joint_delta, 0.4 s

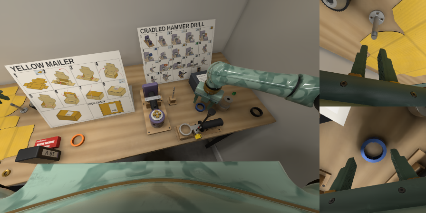R joints 72 47 -90 104 98 -93 -61, 432 -223 47, 0 0 -100, -53 -85 0, 63. L joints 68 80 -83 57 102 -56 38, 430 741 104, 32 28 -91, -67 74 -1, 20. Torso joints 396. Base. Camera 115 -1 556, 51 -1 -86, -1 -100 0

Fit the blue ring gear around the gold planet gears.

R471492499474466529476500 B500500500
